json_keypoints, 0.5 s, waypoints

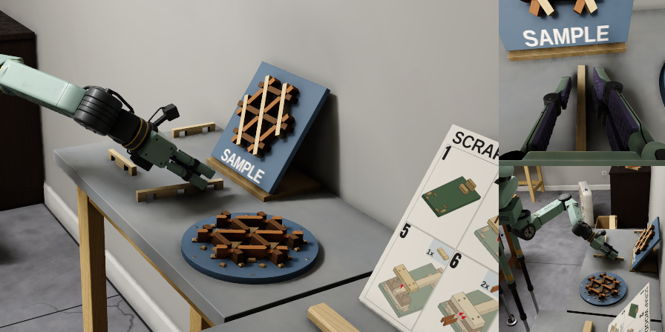R 758 -164 43, 76 -27 -60, -33 -94 0, 30. Base. Camera -141 -1169 609, 67 64 -38, 71 -71 4
{"arm": {"points": [667.4, -132.5, 115.0, 766.3, -141.0, 43.1, 749.9, -187.9, 43.2]}, "base": [0.0, 0.0, 0.000]}

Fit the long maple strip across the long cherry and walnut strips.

{"arm": {"points": [667.5, -132.6, 105.6, 761.4, -155.1, 33.8, 754.8, -173.9, 33.8]}}
